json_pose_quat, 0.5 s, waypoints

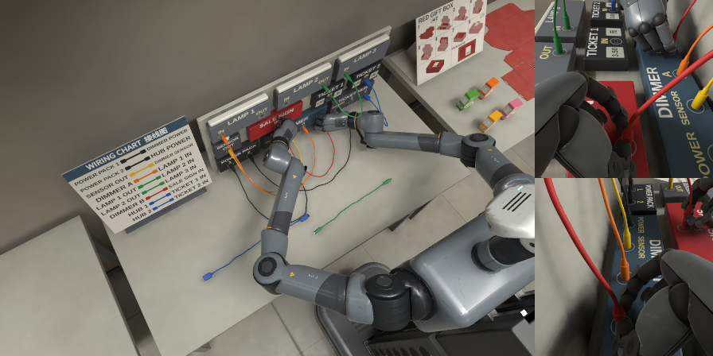R 741 -93 45, 79 7 -61, 10 97 23, 0, tips 17 33 109, 25 55 109, 6 45 63, -14 43 56. L 736 98 152, 78 -1 -62, -15 97 -21, 0, tips 16 -34 108, 25 -55 109, 6 -45 64, -14 -43 57. Base. Camera 122 504 1279, 37 -22 -90, -50 -86 0
{"right": {"position": [0.741, -0.093, 0.045], "rotation": [0.431, 0.096, 0.893, 0.083], "gripper": 0.000, "thumb": [0.017, 0.033, 0.109], "index": [0.025, 0.055, 0.109], "middle": [0.006, 0.045, 0.063], "ring": [-0.014, 0.043, 0.056]}, "left": {"position": [0.736, 0.098, 0.152], "rotation": [0.430, -0.114, 0.893, -0.063], "gripper": 0.000, "thumb": [0.016, -0.034, 0.108], "index": [0.025, -0.055, 0.109], "middle": [0.006, -0.045, 0.064], "ring": [-0.014, -0.043, 0.057]}, "base": [0.000, 0.000, 0.000]}

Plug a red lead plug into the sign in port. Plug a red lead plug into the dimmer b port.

{"right": {"position": [0.746, -0.093, 0.043], "rotation": [0.440, 0.048, 0.897, -0.015], "thumb": [0.023, 0.058, 0.091], "index": [0.023, 0.034, 0.093], "middle": [0.006, 0.045, 0.064], "ring": [-0.013, 0.043, 0.056]}, "left": {"position": [0.741, 0.100, 0.151], "rotation": [0.437, -0.068, 0.896, 0.032], "thumb": [0.022, -0.059, 0.092], "index": [0.024, -0.033, 0.091]}}
